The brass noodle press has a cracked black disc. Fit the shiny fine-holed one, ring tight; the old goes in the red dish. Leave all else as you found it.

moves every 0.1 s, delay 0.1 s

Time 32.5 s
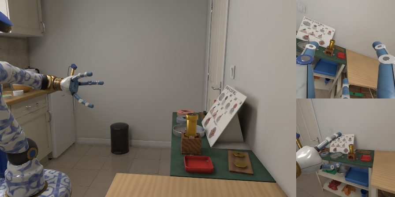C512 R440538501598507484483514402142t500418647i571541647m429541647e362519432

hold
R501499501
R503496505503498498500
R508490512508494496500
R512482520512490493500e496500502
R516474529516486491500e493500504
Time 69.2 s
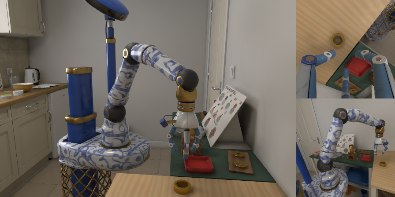C512 R535584441500600500504500600057t500463646i531518646m468518646e484501502

R513477548
R514477548
R514478549
R514480549
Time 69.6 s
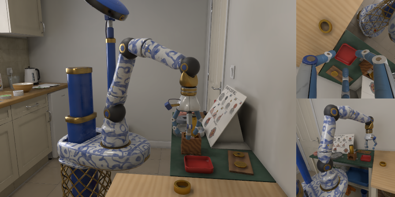C512 R540575461500600499504501600058t500463647i532518647m467518647e479495514

R514481550
R514483550
R514485550
R514486550
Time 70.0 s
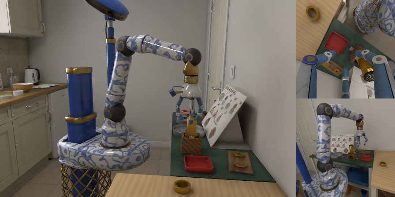C512 R546567482500600499504501600058t500463647i532518647m467518647e474493522

R514488549
R513492546
R510500535
R507506522
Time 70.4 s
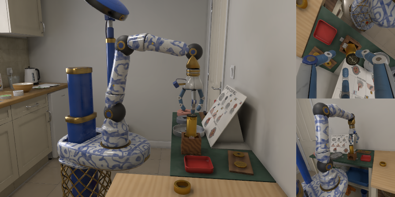C512 R551562503500600499504501600058t500463647i532518647m467518647e473492526

R503506510
R501502503500500500500
hold
hold
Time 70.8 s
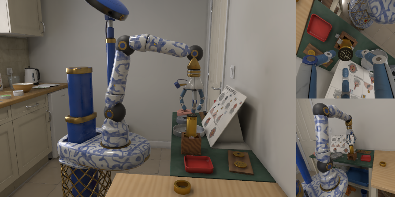C512 R553564509500600500504500600058t500463647i532518647m467518647e473492527

R500509499t500501500i499500500m501500500
R500517499
R500518500
R500515500
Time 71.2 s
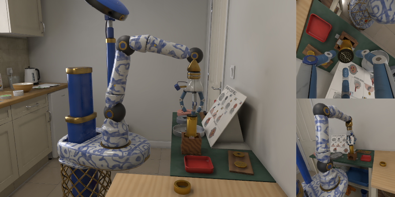C512 R553567509500600500504500600057t500464647i531518647m468518647e474492527

R500508500
hold
hold
Rt500504500i497498500m503498500
Rt500506500i495497500m505497500
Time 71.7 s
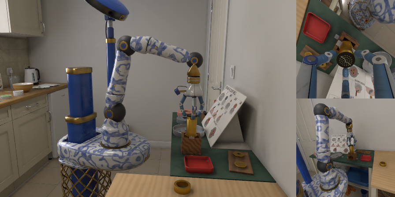C512 R553571509500600500504500600057t500464647i531518647m468518647e474493526

Rt500506500i495497500m505497500
Rt500506500i495497500m505497500
Rt500506500i498499500m502499500
Rt500504498i496497498m505497498
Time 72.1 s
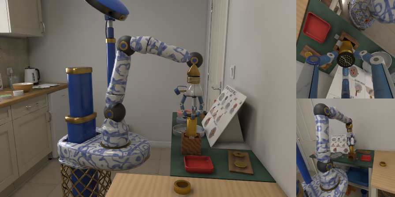C512 R553571509500600500504500600047t500470647i527516647m472516647e474493526

Rt500506497i491494496m509495496
Rt500509496i487492495m513492495
Rt500509497m512493496
Rm511494496
hold
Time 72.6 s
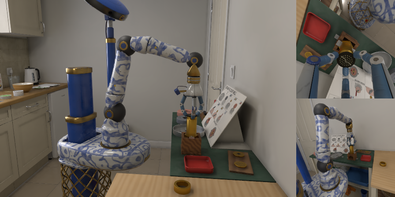C512 R553571509500600500504500600044t500471646i526515647m474515646e474493526

hold
R500492500
R500483499500499500500
R500475495500498500500
R501472489500497500500
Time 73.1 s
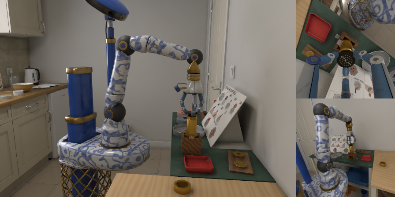C512 R553568509500600500504500600044t500471646i526515647m474515646e474492527

R502480479500497500500
R502494469500496500500
R502512461500496500500
R502526458500495500500
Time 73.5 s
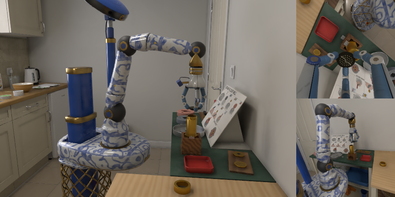C512 R553560501500600500499500600044t500471646i526515647m474515646e475493525

R502537460500495500500
R502542463500495500500
R501544466499495500500
R501544468499495499500
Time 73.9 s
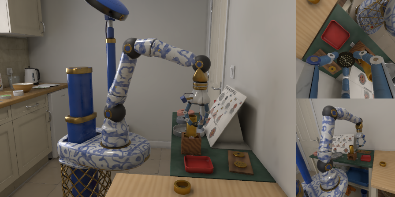C512 R555574484500600500492500600044t500471646i526515647m474515646e482496518

R501546471499495499500
R500546475500495500500
R500538484500496500500
R500528493499497499500
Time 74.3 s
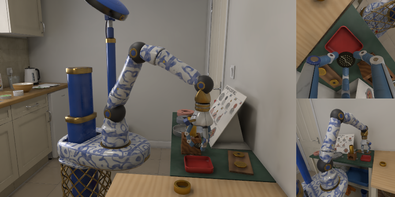C512 R555596470499600501483499599044t500471646i526515647m474515646e490500510

R500516499
hold
R500500500
hold
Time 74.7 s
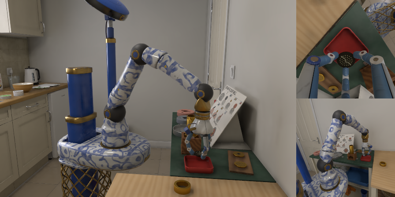C512 R555601469500600500482500598044t500471646i526515647m474515646e492502507

R500501500i487494495
R499509500
R498518500
R498522499
R499520499
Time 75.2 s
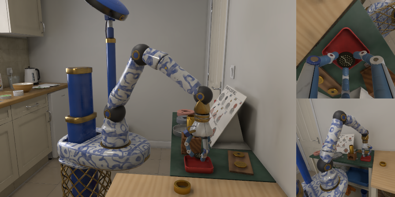C512 R555605469500600500482500598044t500471646i526516646m474515646e493503506

R499515500
R500511500
R500506500
hold
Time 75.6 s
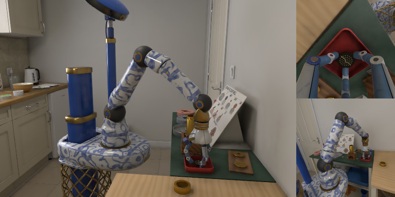C512 R555612469500600500482500598044t500471646i526516646m474515646e496505504

hold
Rt500507498i491495497m509496497
Rt500502499i497498499m503499499
Rt500499500i501500500m499500500
Rt500499500i501501500m499501500
Rt500498500i502501500m498501500
Rt500498500i502501500m498501500
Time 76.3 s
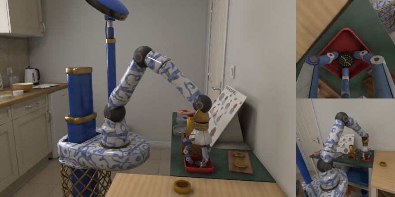C512 R555613469500600500482501598047t500470646i527516646m472515646e496505504

Rt500496500i503502500m497502500
hold
R500499500t500497500i503502500m497502500
R500492500t500498500i503502501m497502501
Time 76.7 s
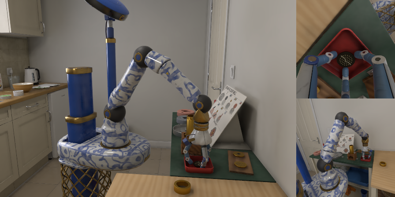C512 R555613469500600499482501598051t500467646i529517646m471516646e496505504

R500483500i501501501m499501501
R500477500i500500501
R500478500i499499500m501499500
R500487500
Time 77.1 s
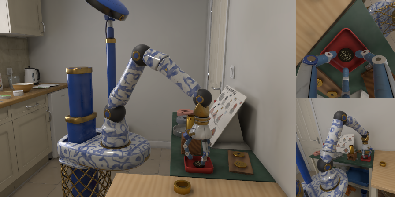C512 R555607469500600499482501598056t500465646i531519647m469518647e494503506

R500495500m501500500
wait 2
Rt500498501i502501501m498501501
Rt500486504i512506503m488507503
Rt500470504i526515503m474515503
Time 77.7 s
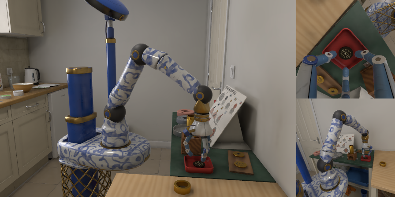C512 R555603469500600500482501598055t500465646i531518647m469518647e492503507

Rt500463501i533519500m466520500
Rt500469497i529517497m471517497
Rt500482496
Rt500491497
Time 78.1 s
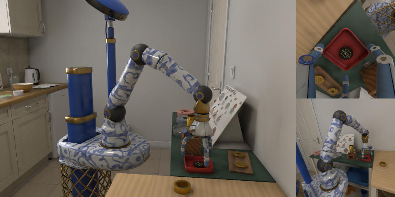C512 R555603469500600500482501598131t500426649i563537649m436537649e492503507

hold
hold
R512499499t500502500i500500499m501499500
R526498498t500511500i495497500m505497500
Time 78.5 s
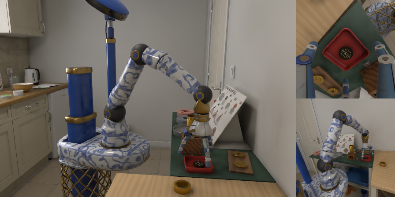C512 R555603469500600500482501598142t500417647i571541647m429541647e492503507

R540499497t500513500i490494500m510494500e527518495
R548498497t500511500i490494500m509495500
R552498497t500507499i491495499m508495499
R552498497t500505500i491495499m508495499
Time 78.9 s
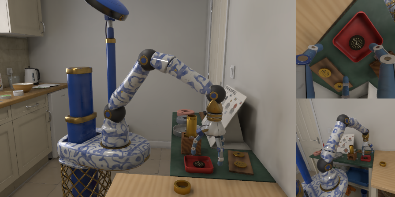C512 R570603468500600500482500598125t500431647i561535647m439536647e503510504

R551499497t500505500i491494500m509495500
R548500497t500505500i490494500m510494500
R536505497t500507500i489494500m510494500
R524508499t500508500i490494500m510494500
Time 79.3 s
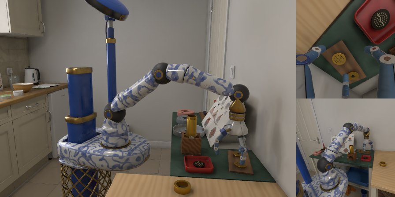C512 R588602468499600500482500598107t500436647i552530647m447530647e518525501

R512506499t500508500i490494498m510494499
Rt500508500i490494494m510494495
Rt500508500i490494490m510494491
Rt500508500i495497494m506497494
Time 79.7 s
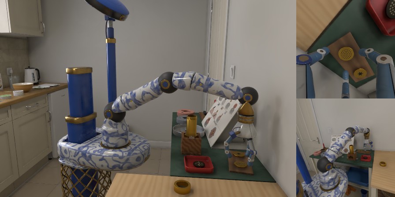C512 R597604467500600500482500598078t500447647i537521644m462522645e523533500

Rt500511495i497498495m504498494
Rt500512491
Rt500507496i497498498m503498498
Rt500502502i494497498m506497498
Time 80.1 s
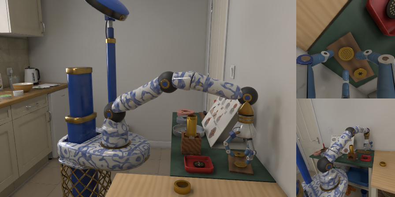C512 R597604467500600500482500598060t500458644i531518637m469518638e523532500

R499505500t500501498i500501500m500500499
R498514500t500502497i500501500m500500499
R498520499t500503497i498499499m502499499
R498520499t500501497i502501501m498501501
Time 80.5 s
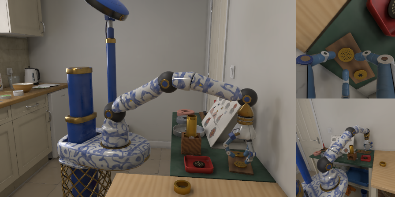C512 R597607467500600500482500598052t500464639i528517636m471517635e523532500

R499516500
R500512500
R500507500
R500504500
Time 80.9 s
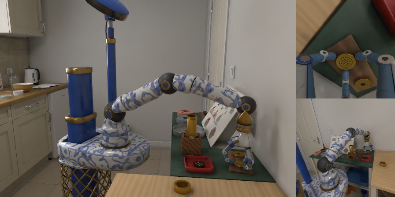C512 R597614467500600500482500598053t500466636i530517636m470517636e523534499

R500504500i501500500
Rt500502498i498498497m503498497
Rt500505497i496497497m504497497
hold
Ri496498499m504498499
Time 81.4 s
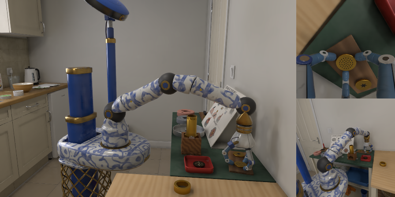C512 R597615467500600500482500598049t500468634i528516634m472516634e523534499

Rt500498502i499500500m501500500
Rt500500501i496498498m504498498
Rt500502500i494497497m506497497
Rt500503500
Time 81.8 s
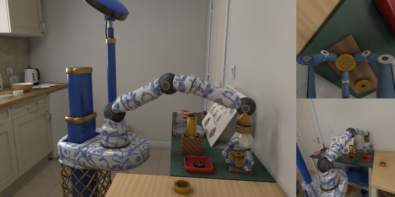C512 R596615467500600500482500598047t500469634i527515633m473515633e523534499

Rt500504497i494497497m506497497
Rm506497498
Ri494497498
hold
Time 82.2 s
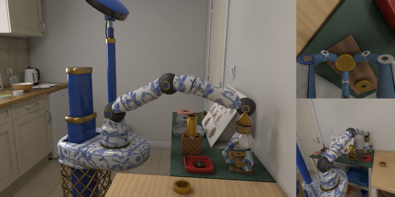C512 R597615467500600500482500598045t500469632i526515632m474515632e523534499

hold
R500494500
R499486501
R497474503
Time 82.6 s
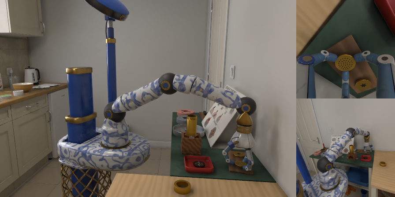C512 R597614467500600500482500598045t500469632i526515632m474515632e523534499

R494465506
R487459512
R480457519
R475457524
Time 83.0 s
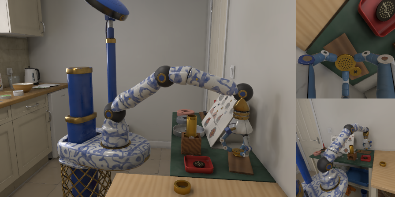C512 R593599471501600500482501598045t500469632i526515632m474515632e519526501

R474458527
R473459527
R472460528
R470462529
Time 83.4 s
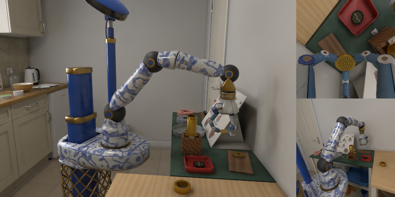C512 R582582481501600499482501598045t500469632i526515632m474515632e507511509

R469466531
R467471533
R465476535
R463482536
